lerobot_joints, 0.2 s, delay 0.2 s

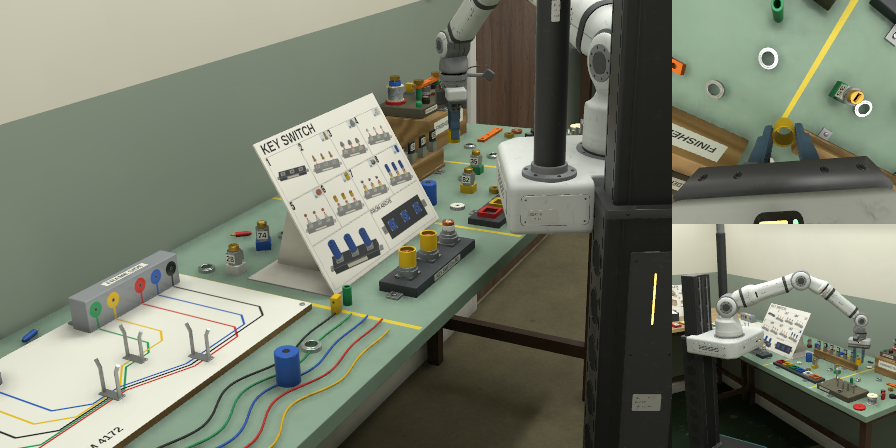R joints -24 65 64 0 51 107, 691 280 77, 0 0 -100, -99 -12 0, 30. Torso joints 598. Base. Camera -1545 358 683, 93 10 -35, 8 -99 -6
{"j1.pos": -23.8, "j2.pos": 65.0, "j3.pos": 63.9, "j4.pos": 0.3, "j5.pos": 51.3, "j6.pos": 106.7, "grip.pos": 27, "t1.pos": 598.1, "forward.pos": 0.0, "left.pos": 0.0, "turn_left.pos": 0.0}

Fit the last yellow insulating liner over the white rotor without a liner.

{"j1.pos": -25.7, "j2.pos": 53.6, "j3.pos": 82.9, "j4.pos": 0.2, "j5.pos": 44.0, "j6.pos": 94.1, "grip.pos": 23, "t1.pos": 598.0, "forward.pos": 0.0, "left.pos": 0.0, "turn_left.pos": 0.0}
